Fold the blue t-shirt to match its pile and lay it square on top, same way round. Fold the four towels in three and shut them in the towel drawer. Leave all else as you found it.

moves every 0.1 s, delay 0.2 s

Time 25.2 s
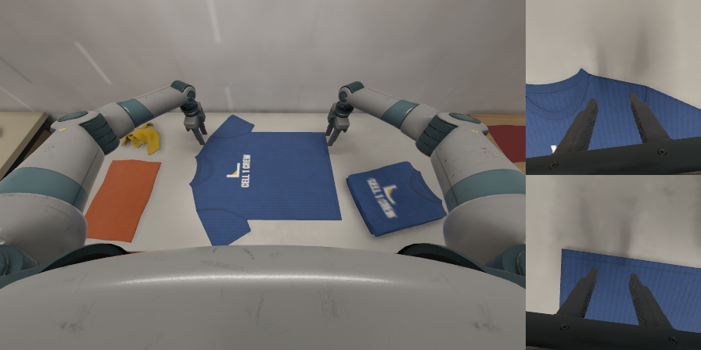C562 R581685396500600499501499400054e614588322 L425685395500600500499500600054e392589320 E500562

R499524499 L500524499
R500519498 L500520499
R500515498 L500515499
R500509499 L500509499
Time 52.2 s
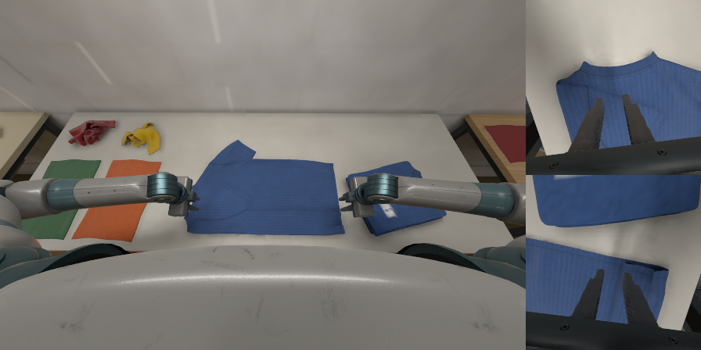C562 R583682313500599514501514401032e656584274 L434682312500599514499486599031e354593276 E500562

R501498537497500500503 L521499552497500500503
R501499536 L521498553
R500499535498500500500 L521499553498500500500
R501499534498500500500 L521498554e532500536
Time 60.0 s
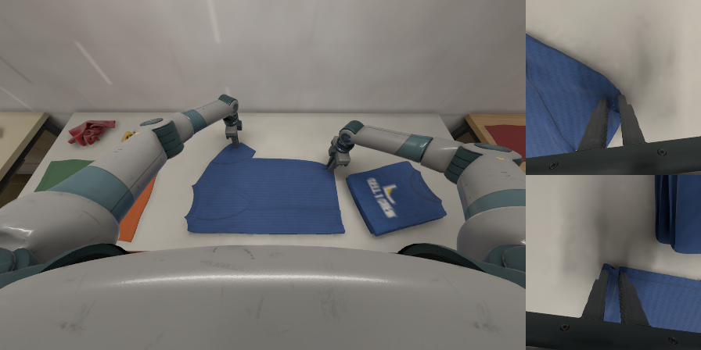C562 R583701365500600500501500400018e630595306 L464701400501600500499500600017e429601328 E500562

hold
R500502499
R500502499501500500494 L498502497499500500494
hold
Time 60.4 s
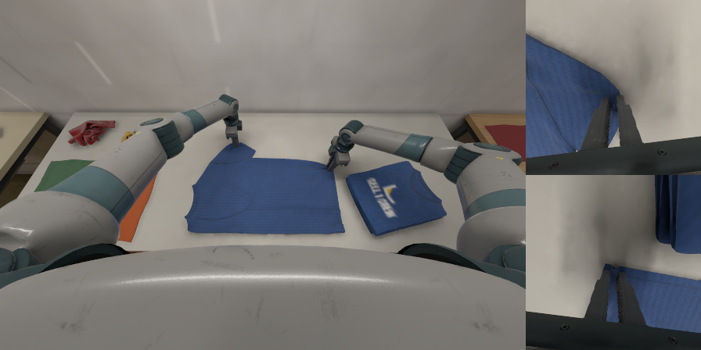C562 R583701365500600499501499400013e630595306 L464701400500600501499499600013e429601328 E500562

R499501499501500500503 L498502497500500500504
L499502498500500500500
R500502499500500500495 L498502498500500500495
hold
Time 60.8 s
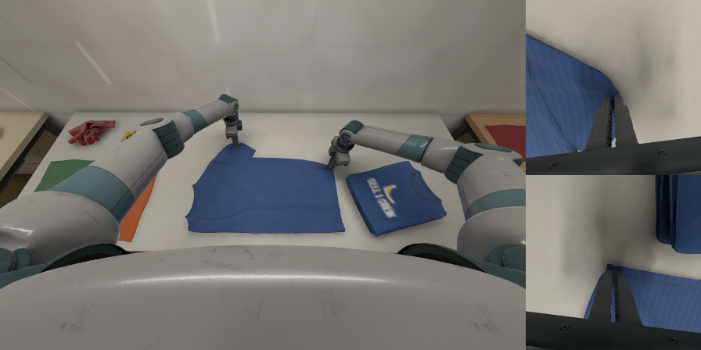C562 R583701365500600500501500400007e630595306 L464701399500600500499500600008e430601328 E500562

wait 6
R499501498
L498500497
R500500498 L498498497
R500498498501500500500 L498494496
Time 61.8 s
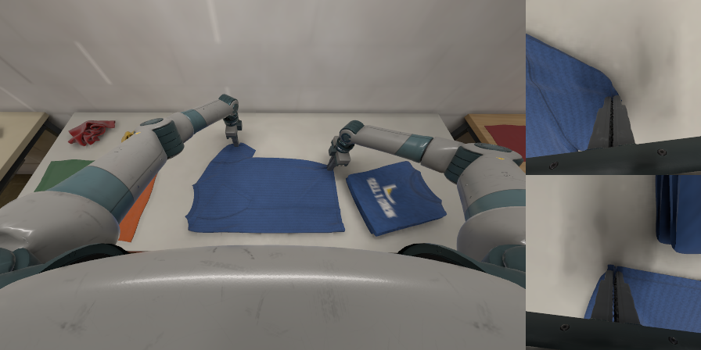C562 R583701365500600500501500400004e630595306 L464701400500600501499499600002e429601328 E500562

R500496498 L498490495501500500500
R499495498 L498486495
R499493498502500500500 L497483494
R499491498 L497480492501500500500
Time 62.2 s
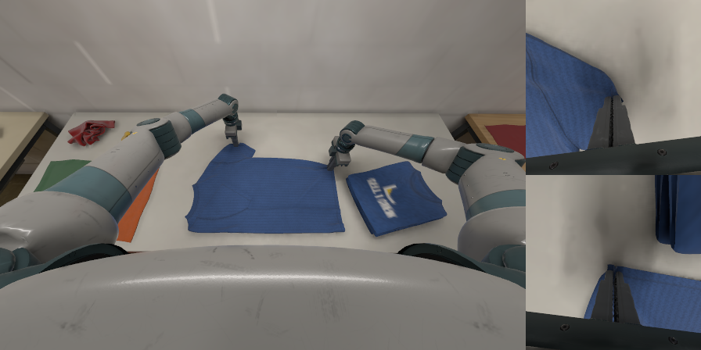C562 R583700365500600500501500400004e631594305 L463699398500600501499499600002e427600327 E500562

R500490498502500500500 L497478490502500500500
R499490498502500500500 L497476489
R499489497503500500500 L496473486502500500500
R499489496503500500500 L495471485502500500500
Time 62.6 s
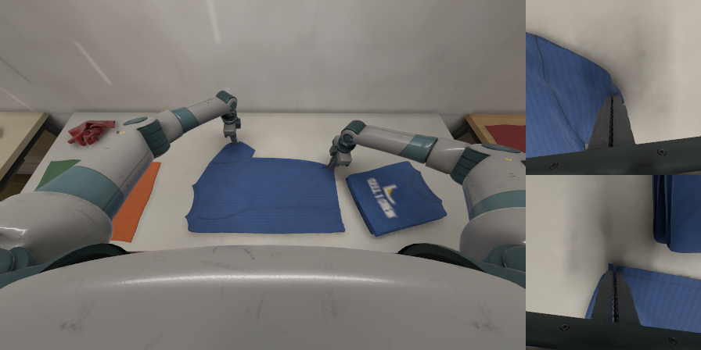C562 R583698364500600502501502400004e633593304 L463693396500600503499497600002e419599326 E500562

R499489496503500500500 L495469481502500500500
R499489495503500500500 L495469479503500500500
R499489495504500499500 L495469476503500500500e470488494
R499489494504500499500 L494470475503500500500
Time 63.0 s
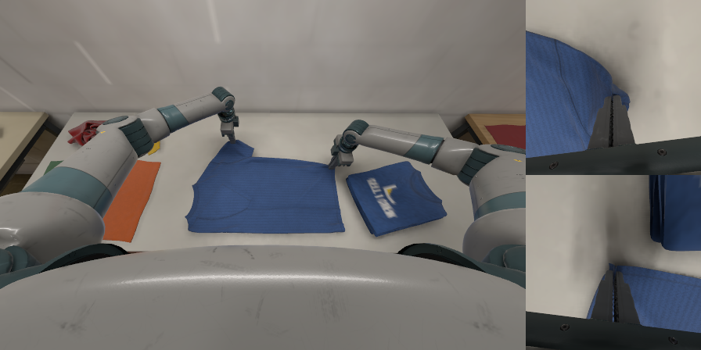C562 R583695363500600505501505400004e635592302 L462684392499600506499494600002e408596324 E500562

R499490494504500500500 L494472472503500499500
R499491493504500500500 L494474470502500499500
R499492493504500500500 L494477468503500500500
R499493492504500500500 L494480466503500500500
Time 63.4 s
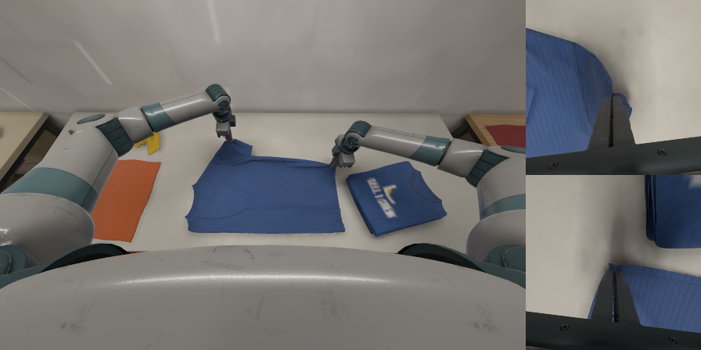C562 R583692362500600510501510400004e638590300 L460674384499599510499490599002e397592321 E500562

R499495491504500500500 L495484464503500500500
R499496490505500500500 L495487462503500500500
R499497490505500500500 L496490461503500500500
R500496490505500500500 L496492461503500500500
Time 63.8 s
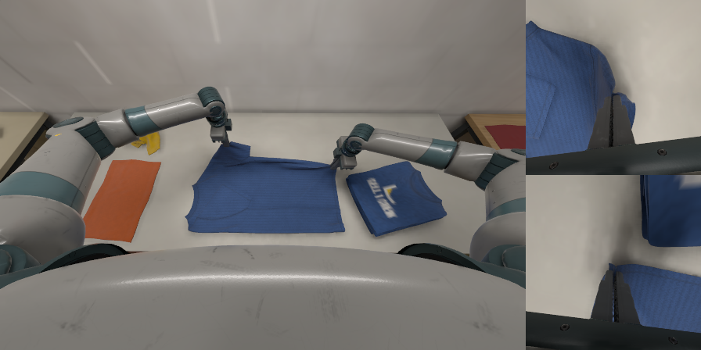C562 R583689360500599514501514401004e641589297 L459667373500599514499486599002e388591317 E500562

R499497490505500500500 L496493461503500500500
R499497490505500500500 L496495461503500500500
R499499489505500500500 L497497460502500500500
R499499490505500500500 L497500460503500500500
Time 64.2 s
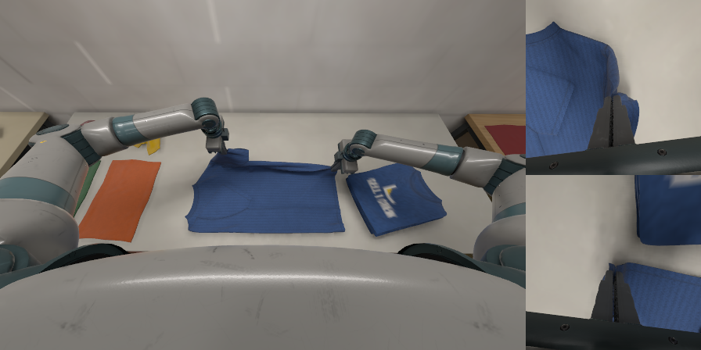C562 R583688357500598520501520402004e644589294 L458664361500598518499482598002e381592312 E500562

R499500490505500500500 L498504461503500500500
R498501491505500500500 L497508461503500500500
R499502491505500500500 L497512463503500500500e492510486
R499503492505500500500 L498516463
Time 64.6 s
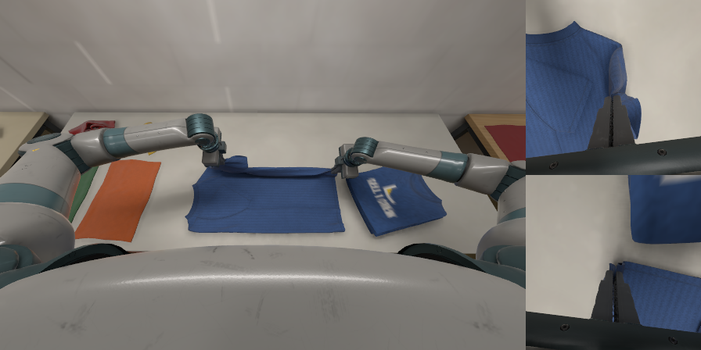C562 R583688354500597525501525403004e646590290 L457664348500598522499478598002e377594307 E500562

R500504491505500500500 L499518465503500500500
R499504492505500500500 L499520465503500500500
R499504492506500500500 L499520467504500500500
R499505492506500499500 L499522468505500500500
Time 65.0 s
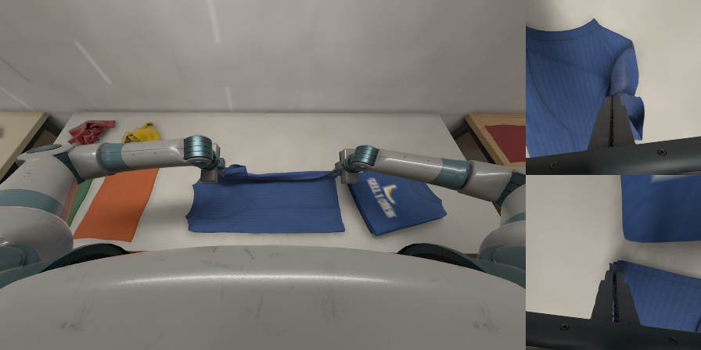C562 R583690351499595531501531405004e647591287 L457669336500597525499475597002e374598301 E500562

R500505493506500499500 L499523470506500500500
R499505493506500500500 L499525472507500500500
R499505494506500500500 L499524475507501500500
R499505494506500500500 L500524477507500500500
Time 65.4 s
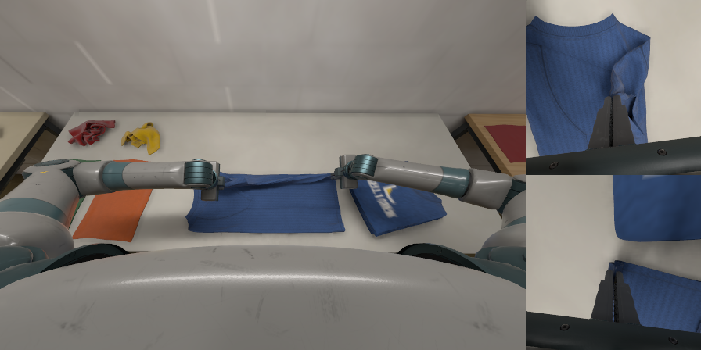C562 R582691349500593537501537407004e648593284 L457676325499595530498470595002e374605295 E500562

R499505495506500500500 L500523480507500500500
R499505494506500500500 L500522482507500500500
R500505495506500500500 L499520485507500500500
R500505495505500500500 L499518487507500500500
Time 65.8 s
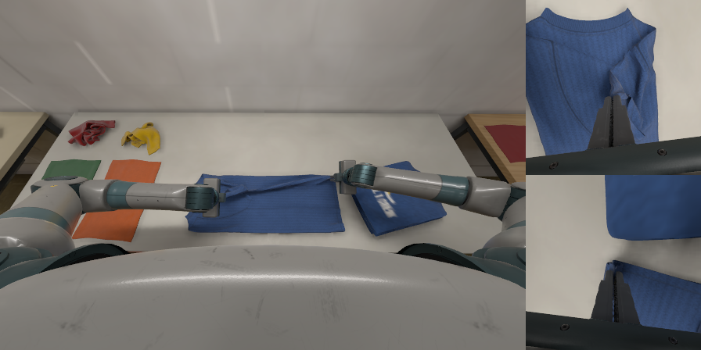C562 R582694347500590543501543410004e648595280 L457685318499593538499462593002e374612287 E500562

R500504496505500500500 L499516488507500500500
R499504496505500500500 L499514490507500500500
R499504497504500500500 L499512492506500500500
R499503497503500500500 L500510493506500500500e502506492
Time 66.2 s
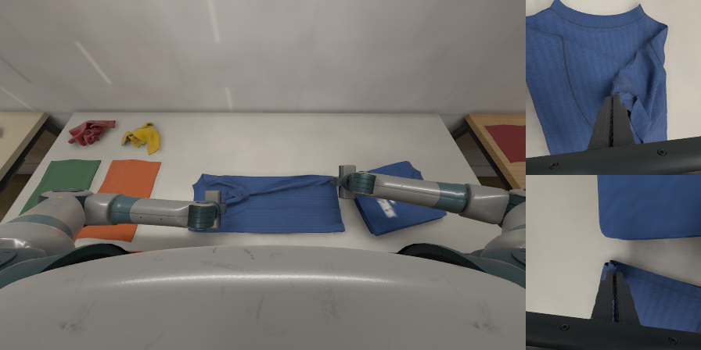C562 R582695346499588548501548412004e649597277 L457691313499589545499455589002e374617281 E500562

R500502498503500500500 L500508494
R500502498 L499507495504500500500
L499505497
hold
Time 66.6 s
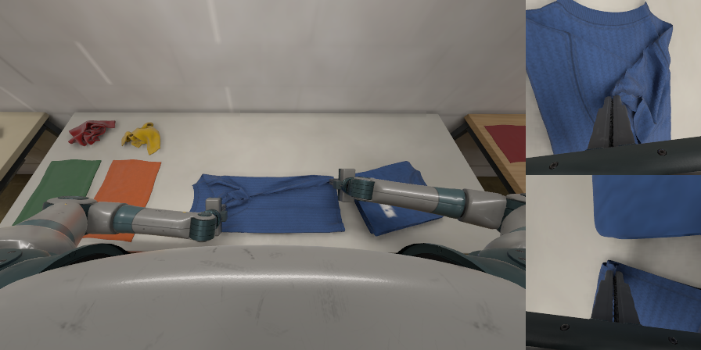C562 R582697346499586552501552414004e649599276 L457696311499586551499449586002e375620278 E500562

hold
hold
R500499499501500500519 L499500499501500500520
hold
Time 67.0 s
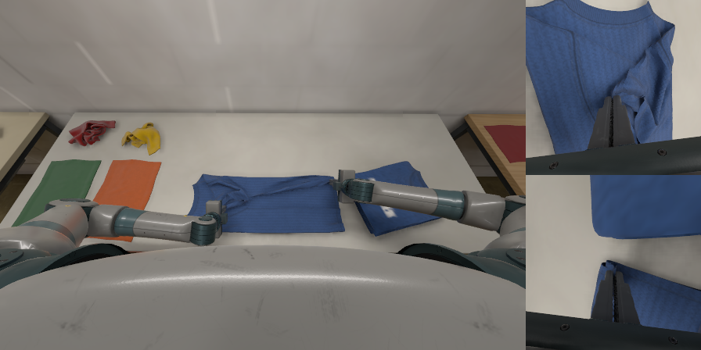C562 R582698345499585553501553415004e649599275 L457697310499585552499448585002e375621277 E500562

hold
L500499499500500500500
hold
hold
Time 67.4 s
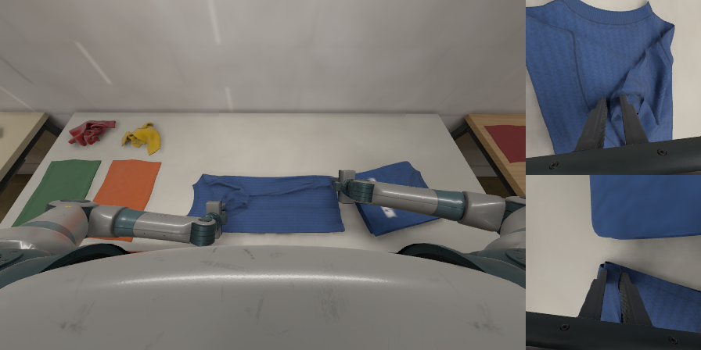C562 R582698345499585553501553415023e649599275 L457697310499585553499447585022e375621276 E500562

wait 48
L499499498
R500498496 L499498495
R499496492 L499497491
R499494487 L500494488
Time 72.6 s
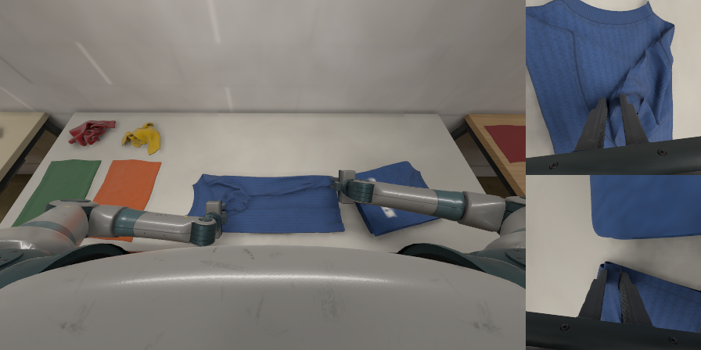C562 R582698345499585553501553415023e649599275 L457697310499585553499447585022e375621277 E500562

R499491485 L500492485
R500489484e506492497 L499489485
R500486485e506491498 L499486485
R500482487e506490498 L499482487
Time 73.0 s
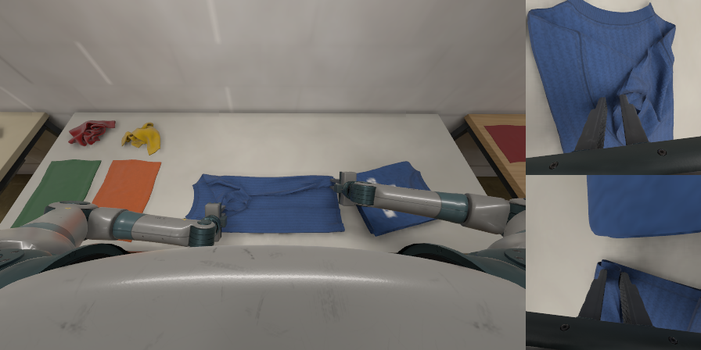C562 R582696342499585553501553415023e650599273 L457696307499585553499447585022e375621275 E500562

R499478490499500499500 L499479490
R498478494497499499500 L496480496497499500500
R498479498493499499504 L492483502494499499504
R497477502489498499500 L484482510489497499500
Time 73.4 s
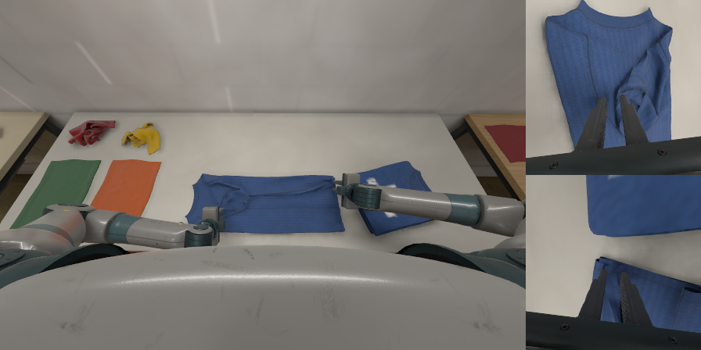C562 R582691338499585553501553415023e652595272 L457690303499585553499447585022e374621274 E500562

R495472506485497498507 L478480516485496498503
R493470507483495498500 L474477519483495498500
R491470508482495498500 L472476520482495498500e473452521
R489471509483493498500 L470476522483494498500
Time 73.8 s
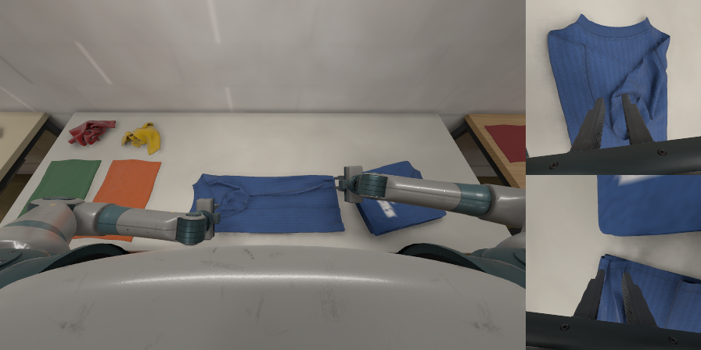C562 R582683338500590544504544410030e653590276 L453684305499590543496457590029e369615277 E500562

R487472510485492498504 L468475524485492498505
R485474512488490498500 L466475526488490498500
R482475513490489498500 L465475528490488498500
R480477514491488498500 L464476529491488498500
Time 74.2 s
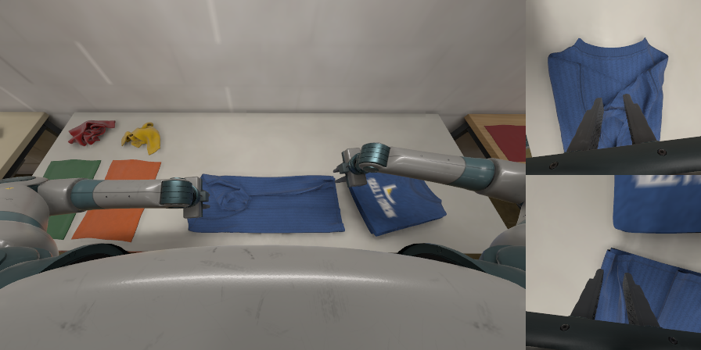C562 R579674341500597525512525404034e651584286 L443676312499597525489475596034e361599282 E500562

R478479515491488499504 L463477530492488498503
R477481516491488499500 L463479531492488498500
R476483516492489499500 L463480531493489499500
R475485516493490499500 L465482530493490499500
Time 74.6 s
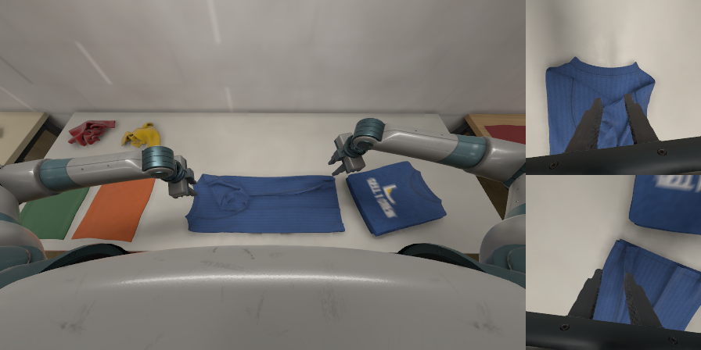C562 R572666346499599514525514404038e646582296 L431668322499599513475487596037e354587282 E500562

R476488516494491499500 L467483528494491499503
R480491514495492499500 L472486524495492499500
R484493511496494499503 L477489518496493499500
R489495507497496499500 L484492513
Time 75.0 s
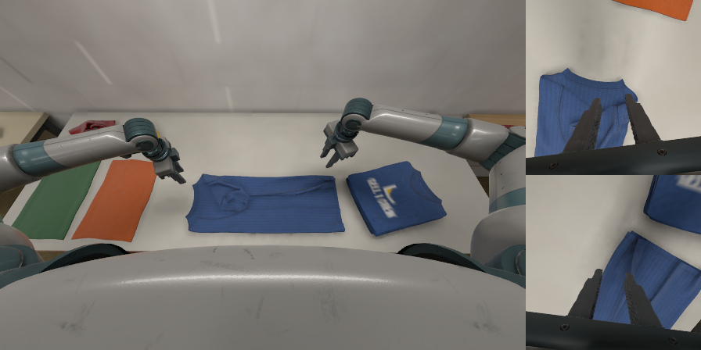C562 R564661351499600505537505407038e638581307 L419662332500600505463495593040e351579281 E500562

R493496504498497499500 L490494508498497500500
R496498501
hold
hold
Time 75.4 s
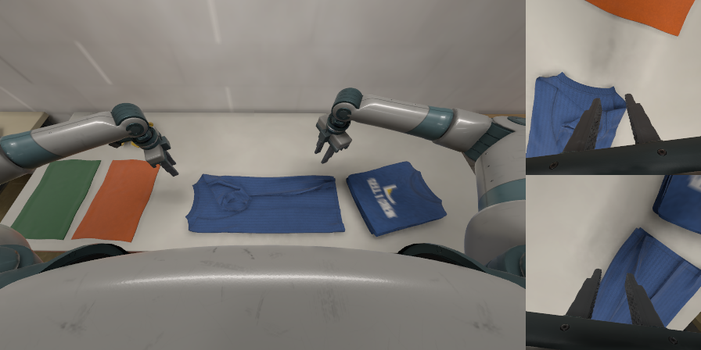C562 R559659355501600501542500409041e632580312 L412659338501600501457500591040e350576281 E500562

hold
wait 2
R502499499 L502499499
hold
hold
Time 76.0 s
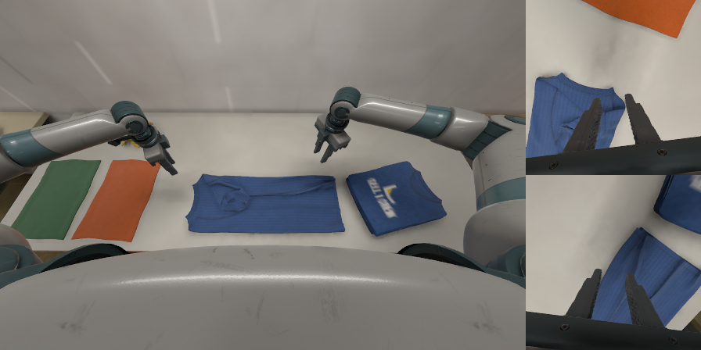C562 R559659355501600500543500410041e632580313 L412659338500600500457500590040e350576281 E500562

hold
hold
B498497502
B494488507
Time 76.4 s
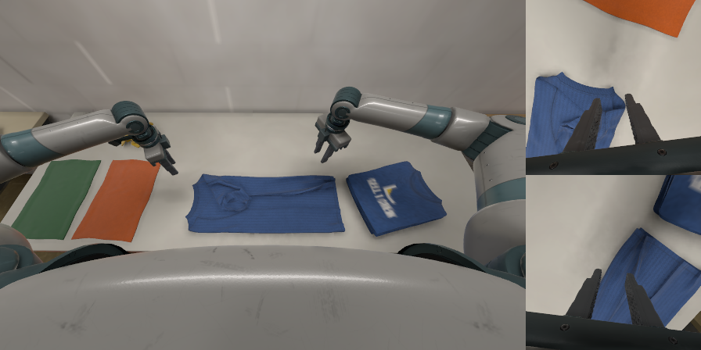C562 R559659355501600500543500410041e632580313 L412659338500600500457500590040e350576281 E500562

B488475513
B483462519
B479452524
B476446528
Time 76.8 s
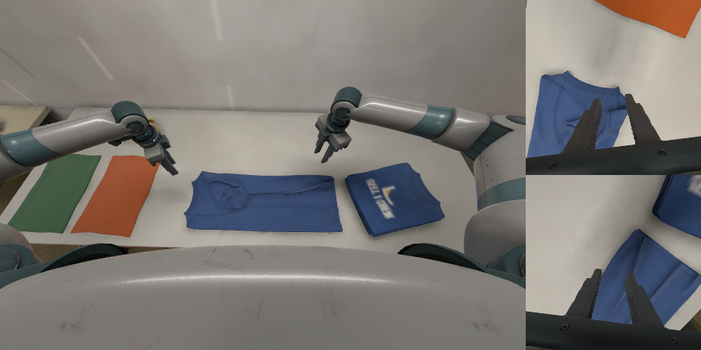C562 R561659354501600500543499410041e633580311 L413660337501600500457501590040e351576282 E500562

B475444529
B476447528
R497500501 L497501501 B479453525
R497500501500500500500 B483462520
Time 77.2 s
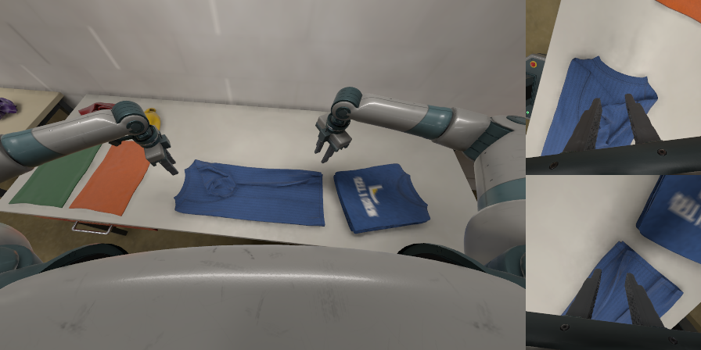C562 R559659355501600501543500410041e629580313 L412659338500600500457500590040e347577285 E500562

B488473514
B494487507
hold
hold
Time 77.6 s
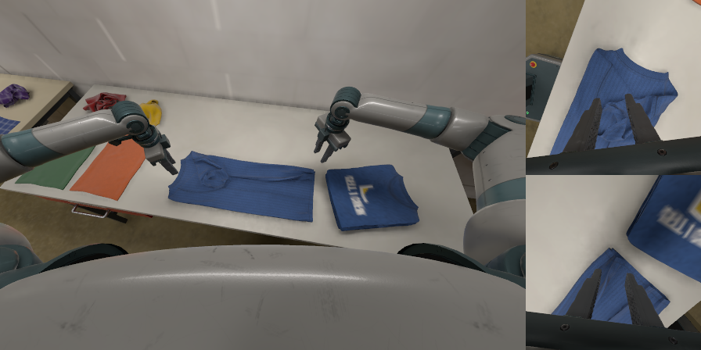C562 R558659356500600500543500410041e630580313 L411659339500600500457500590040e348577283 E500562

hold
hold
hold
hold
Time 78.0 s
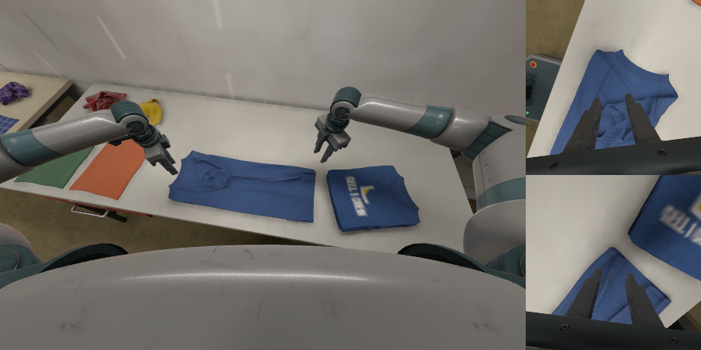C562 R559659355501600500543500410041e633580312 L412659338500600500457500590040e351576281 E500562

hold
hold
hold
R500499499
